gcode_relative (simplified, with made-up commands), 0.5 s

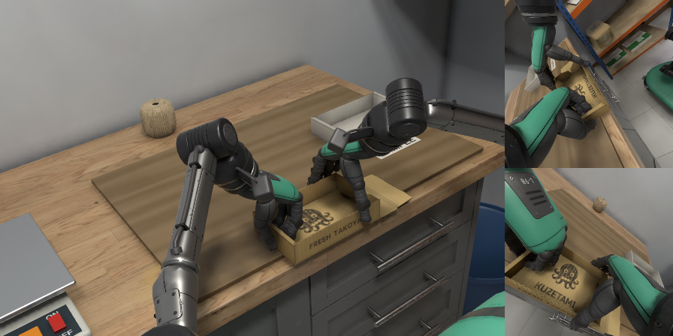R 546 -53 44, 1 6 -100, 100 0 1, 96, tips 14 -16 122, 21 110 122, 4 108 124, -13 106 121, -28 102 103. L 539 78 27, 0 9 -100, 0 100 9, 2, tips 15 -40 123, 21 -56 123, 4 -57 123, -12 -57 121, -27 -59 109. Base. Camera -21 443 583, 73 -43 -53, -56 -83 -9

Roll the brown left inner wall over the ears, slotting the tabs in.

T1 G91 G1 X0.0 Y0.0 Z0.0 A0.0 B0.0 C0.0 S93.1
T1 M100 (thumb) 0.3 4.6 0.9
T1 M100 (middle) 0.0 -1.1 0.1
T1 M100 (ring) -0.7 -1.6 0.5
T2 G91 G1 X1.0 Y2.2 Z44.4 A-2.9 B-0.1 C0.1 S10.0
T2 M100 (thumb) -1.1 11.9 2.5
T2 M100 (index) 0.1 -7.4 0.8
T2 M100 (middle) 0.0 -6.1 0.9
T2 M100 (ring) -0.5 -5.7 -0.2
T2 M100 (little) 0.2 -5.5 0.0
